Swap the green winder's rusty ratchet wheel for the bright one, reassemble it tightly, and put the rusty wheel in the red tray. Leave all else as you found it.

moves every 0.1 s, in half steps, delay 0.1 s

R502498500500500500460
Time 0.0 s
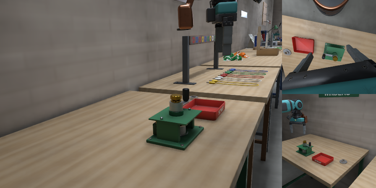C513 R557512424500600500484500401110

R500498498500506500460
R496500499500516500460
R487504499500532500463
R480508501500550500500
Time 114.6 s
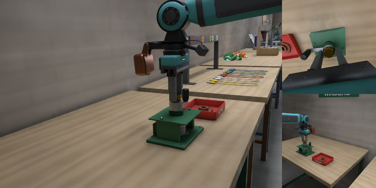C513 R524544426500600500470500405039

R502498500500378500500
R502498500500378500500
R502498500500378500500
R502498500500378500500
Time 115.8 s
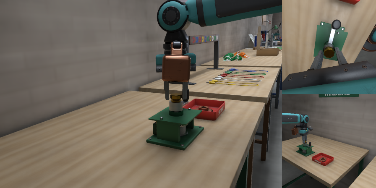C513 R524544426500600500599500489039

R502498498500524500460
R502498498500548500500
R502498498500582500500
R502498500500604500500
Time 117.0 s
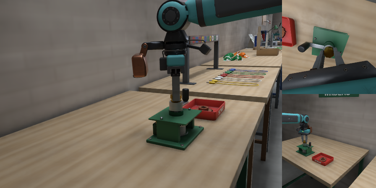C513 R524544426500600500467500405029

R502498500500622500500
R502498500500622500500
R502498500500622500500
R502498500500622500500
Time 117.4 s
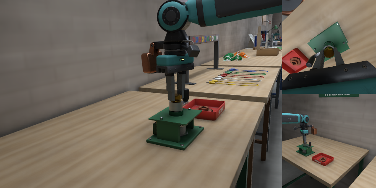C513 R524544426500600499411500455029

R502498500500622500500
R502498500500622500500
R502498500500622500500
R502498500500622500500
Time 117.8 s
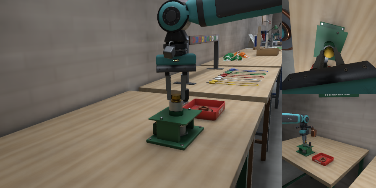C513 R524544426500600500405500531029

R502498500500622500500
R502498500500622500500
R502498500500622500500
R502498500500618500500
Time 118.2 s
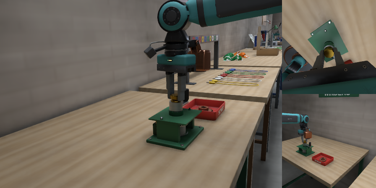C513 R524544426499600500453500589029

R502498500500606500500
R502498500500588500500
R502498500500556500500
hold
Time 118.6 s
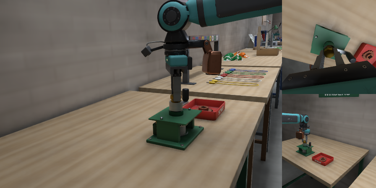C513 R524544426499600500509500600029

hold
hold
R502498500500478500510
R502498500500452500500
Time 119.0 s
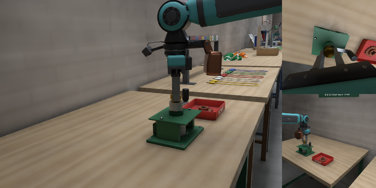C513 R524544426500600500508500600038

R502498500500418500500
R502498498500396500500
R502498498500384500500
R502498498500380500500
